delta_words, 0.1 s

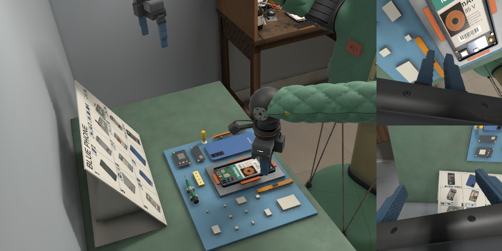R -153 486 1114, 0 100 0, 55 0 -84, 110. L 137 757 794, 0 100 0, 42 0 91, 17. Camera 829, -6 60 80, 99 10 0

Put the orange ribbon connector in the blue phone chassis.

R right 0 tipaway 0 L right 13 down 1 near 10 ccw 16
